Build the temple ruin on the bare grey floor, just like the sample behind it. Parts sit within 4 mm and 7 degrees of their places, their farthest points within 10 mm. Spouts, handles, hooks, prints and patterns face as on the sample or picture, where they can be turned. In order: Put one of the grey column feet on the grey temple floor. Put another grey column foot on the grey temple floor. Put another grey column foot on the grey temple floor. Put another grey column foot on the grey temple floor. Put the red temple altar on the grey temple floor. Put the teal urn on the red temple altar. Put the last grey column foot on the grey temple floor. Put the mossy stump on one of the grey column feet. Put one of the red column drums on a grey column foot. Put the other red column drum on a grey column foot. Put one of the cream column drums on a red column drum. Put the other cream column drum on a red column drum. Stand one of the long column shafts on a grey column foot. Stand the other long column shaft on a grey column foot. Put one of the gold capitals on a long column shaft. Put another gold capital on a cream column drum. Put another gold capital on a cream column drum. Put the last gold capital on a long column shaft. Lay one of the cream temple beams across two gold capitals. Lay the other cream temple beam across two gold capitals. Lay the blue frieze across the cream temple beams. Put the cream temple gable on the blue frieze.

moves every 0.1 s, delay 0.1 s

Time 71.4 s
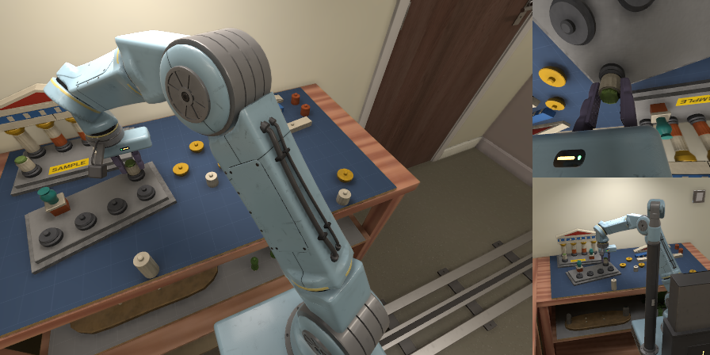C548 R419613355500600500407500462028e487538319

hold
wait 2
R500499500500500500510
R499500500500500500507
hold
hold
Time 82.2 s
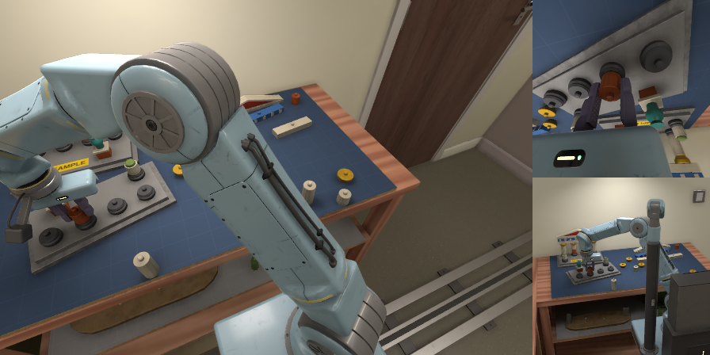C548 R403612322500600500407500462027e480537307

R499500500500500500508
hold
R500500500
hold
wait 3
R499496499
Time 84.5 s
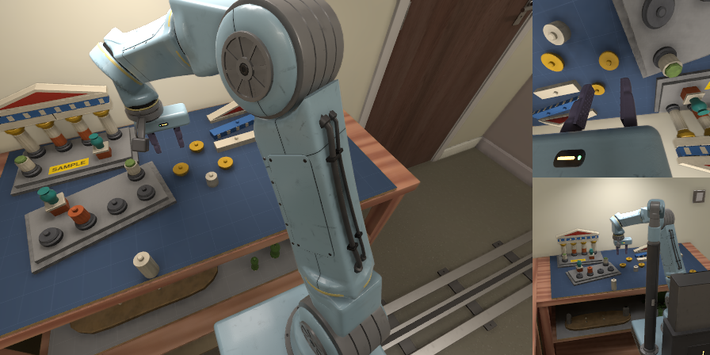C548 R443602362500600500407500462040e504528313

R537502537
R537502537
R537503538
R536503538
R537503538
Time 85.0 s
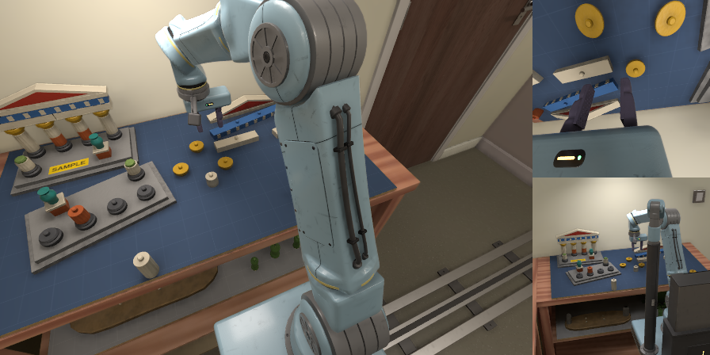C548 R463604383500600500407500462040e511529320

R537503538
R537503538
R537502538
R536502537
R537503538
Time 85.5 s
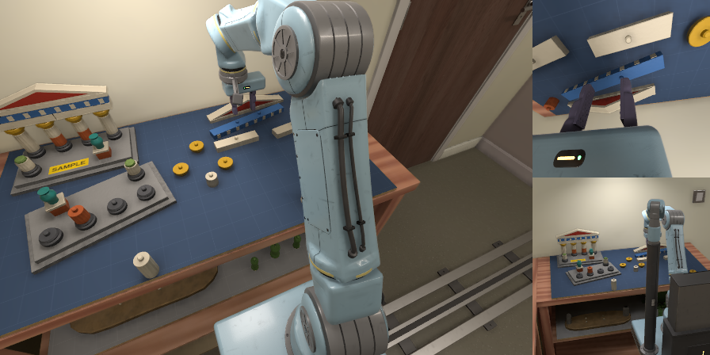C548 R484605404500600500408500462040e517534331

R537503538
R537503539
R537503539
R537503538
R537504538
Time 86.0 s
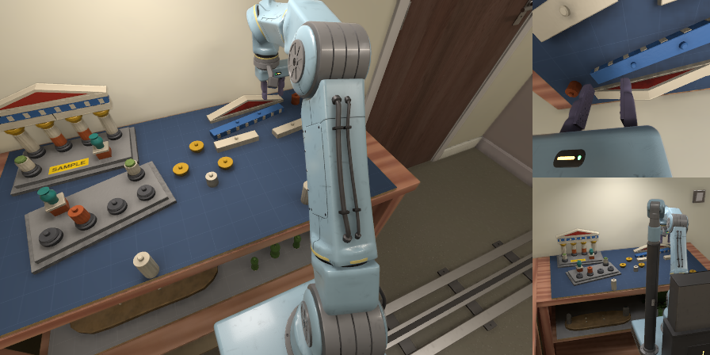C548 R504606424500600499407500462040e523544344

R536506537
R534508534
R528510528
R518511519
R509511510
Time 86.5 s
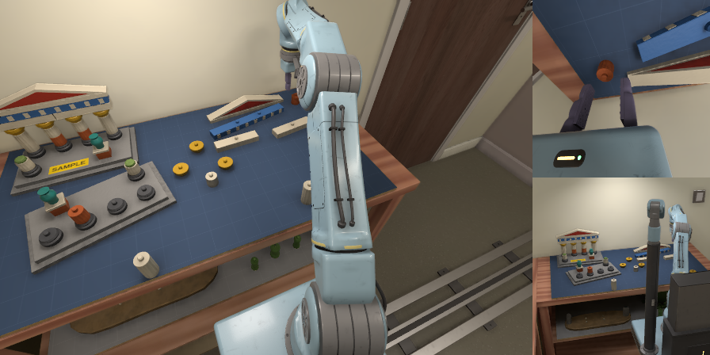C548 R522611442500600499407500462040e529560360

R503506504
hold
hold
hold
hold
R500508500
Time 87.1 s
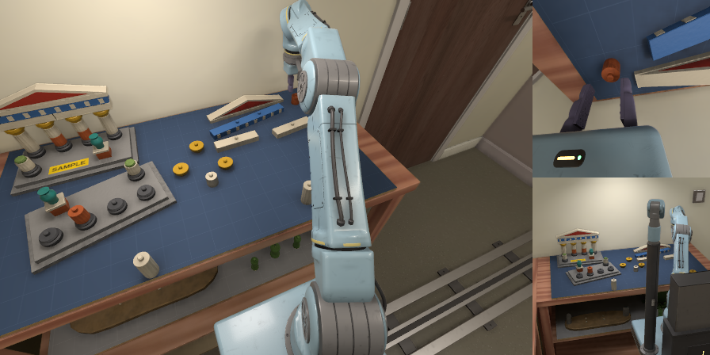C548 R523613443500600500407500462040e530564362

R500516500
R500521500
R499521499e506500501
R500515500
R501506500500500500475
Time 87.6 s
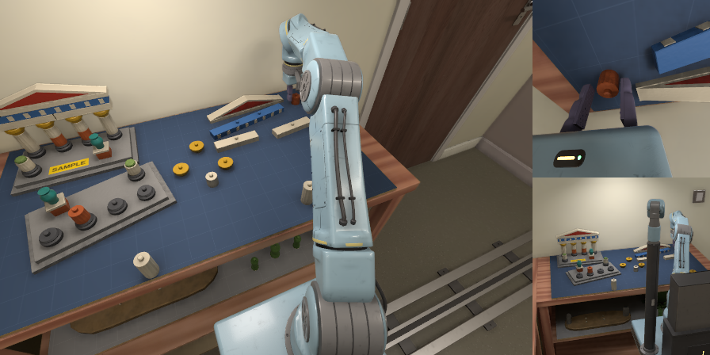C548 R523622443500600500407500462040e532565363

R501502500
R502500501
hold
hold
hold
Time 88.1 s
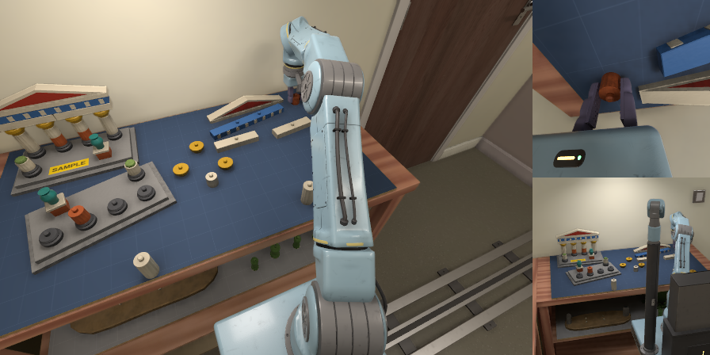C548 R524623444500600500407500462028e532565363

hold
hold
R499492499
R497484497
R488477487
R478476477
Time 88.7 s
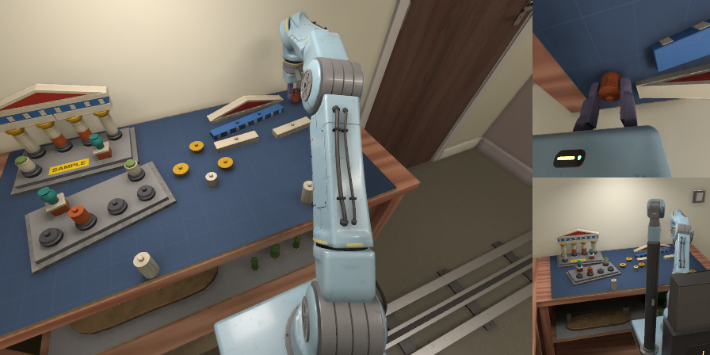C548 R523619443500600500407500462027e532564362

R470479468
R467487464
R464492462
R464494462
R464496462
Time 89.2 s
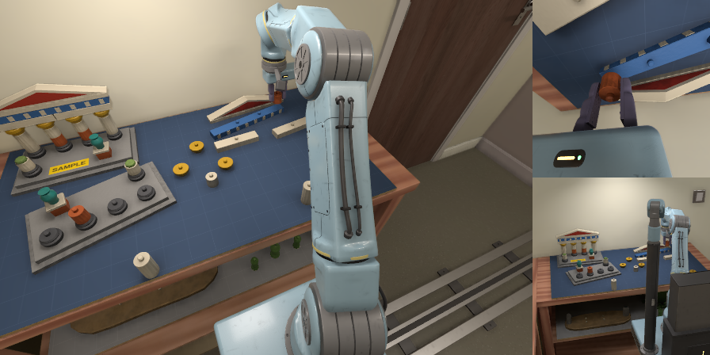C548 R505610425500600500407500462027e526547348

R464497462
R465497462
R465497462
R465497462
R463497462
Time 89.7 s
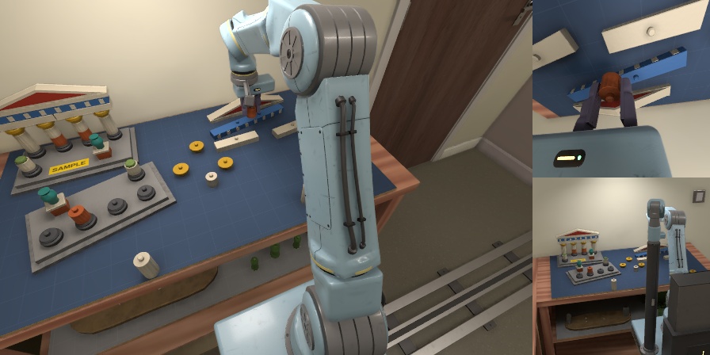C548 R486609404500600500407500462027e520536334

R465497463
R464497462
R464497462
R464497462
R464497461
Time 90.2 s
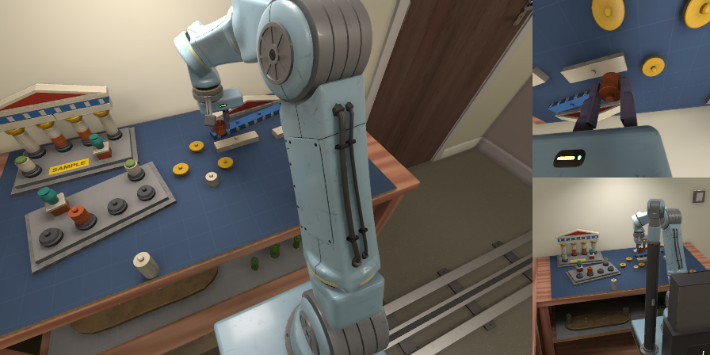C548 R466607383500600500407500462027e513530322

R465497463
R464497462
R464497463e490499490
R465497462
R465497463
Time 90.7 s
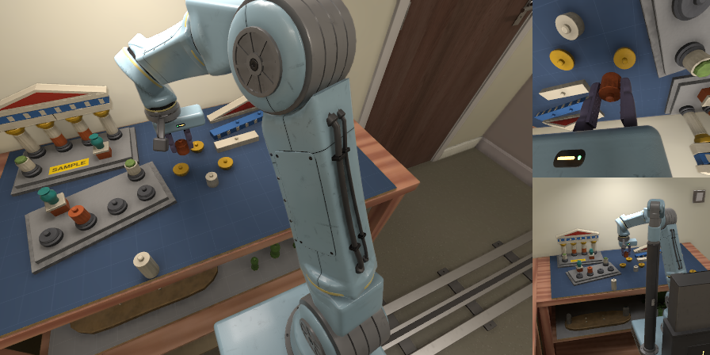C548 R446605363500600500407500462027e507528314

R464497462
R465498463
R465498463
R465499463
R467503466
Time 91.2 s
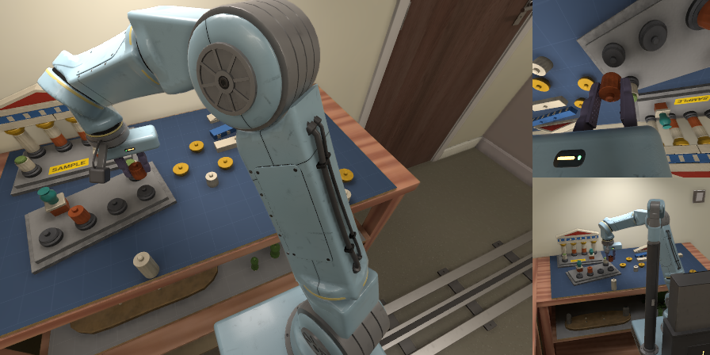C548 R427604342500600500407500462027e499529309

R473505471
R482508481
R491509491
R497506497
hold
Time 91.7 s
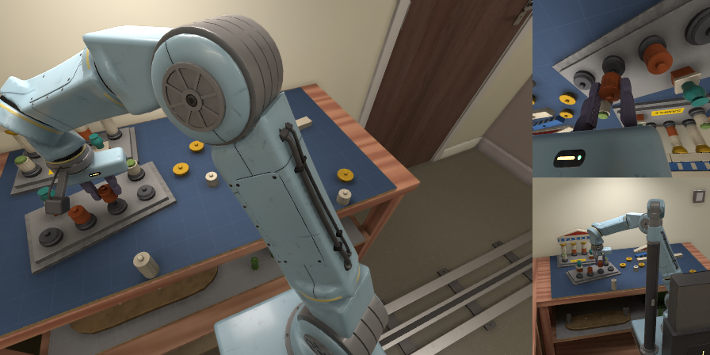C548 R416607331500600500407500462027e491531308

hold
hold
R501504501
R501507501
R500508500
R500508500
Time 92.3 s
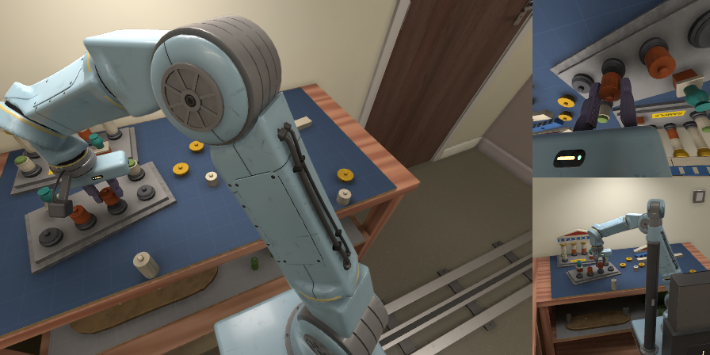C548 R416610331500600500407500462027e490532308

R500508500
R500507500
R500507500
R500508500
R500504500
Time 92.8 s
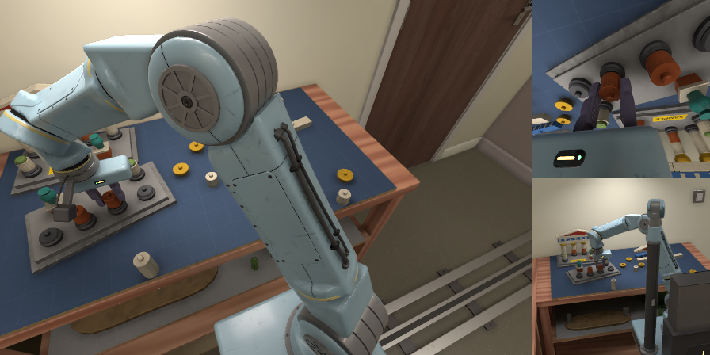C548 R416612331500600500407500462027e489532308

R500499500
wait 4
R500499500500500500510
R499499500500500500507
hold
hold
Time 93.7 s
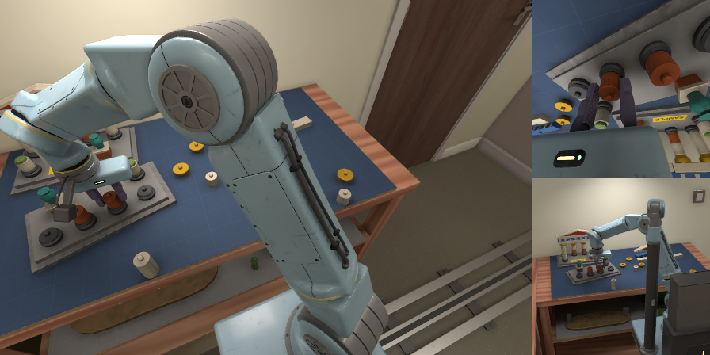C548 R416612331500600500407500462035e489532309

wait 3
R499497499
R499491499
R499478499
R503468501
R516470508
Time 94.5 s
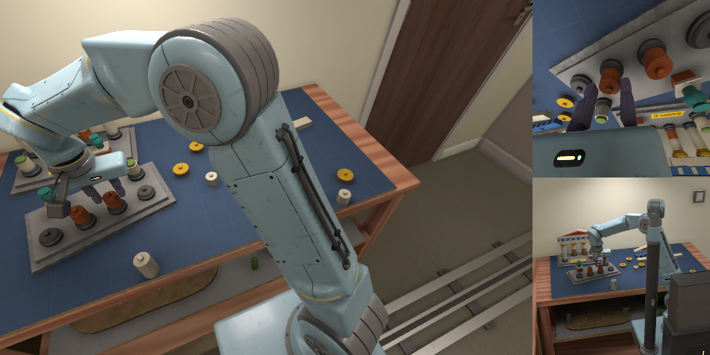C548 R416605331500600500407500462034e491531307

R531480515
R542494520
R547506521500500500505
R547512522
R548512523
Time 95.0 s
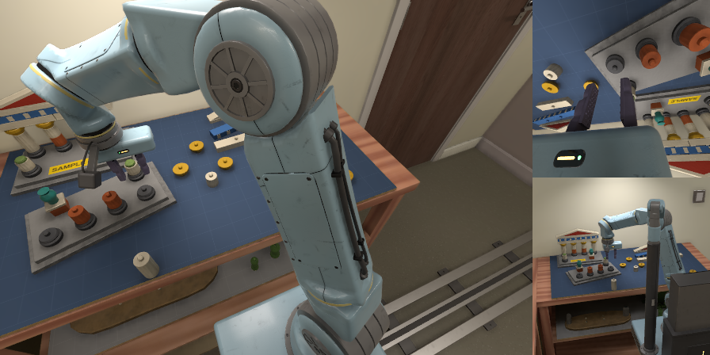C548 R433600339500600500407500462035e503525304

R548513523
R547515522
R541516519
R534516517
R521515510
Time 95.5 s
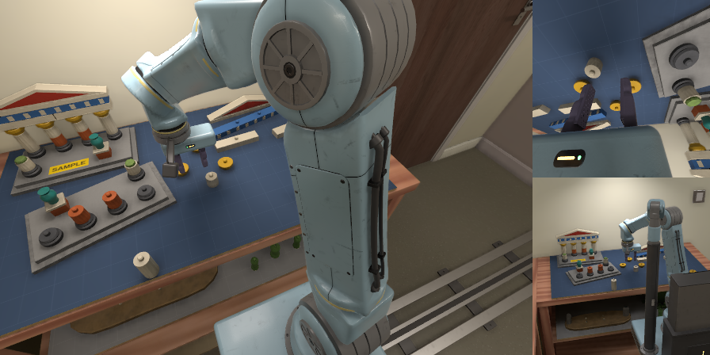C548 R458608350500600500408500462039e514522302

R511513505
R504507502
R501502501
hold
hold
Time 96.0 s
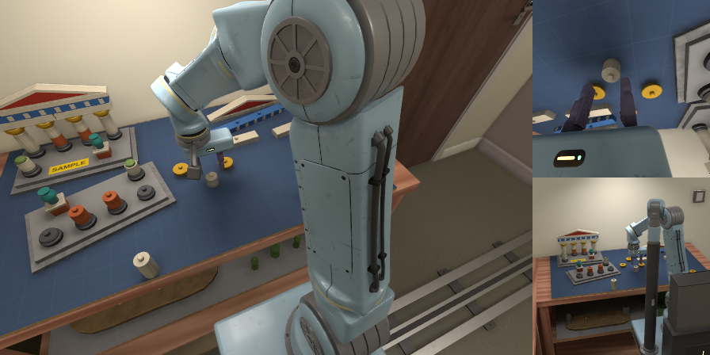C548 R464613353500600500408500462039e515522303

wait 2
R500507500
R499516500
R499521500
R500521500
R501514500
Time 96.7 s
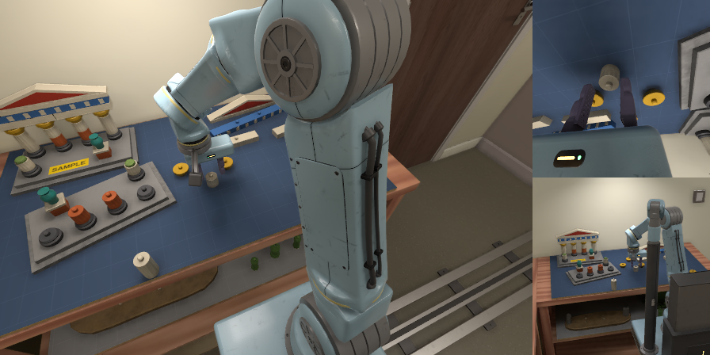C548 R464618353500600500408500462039e514523306

R501507500500500500475
hold
R502500501
hold
hold
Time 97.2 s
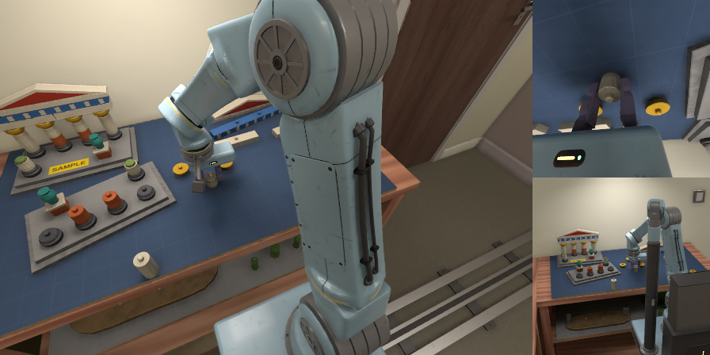C548 R464623354500600500408500462028e513524307

hold
hold
hold
R498493499
R495486497
R485480492
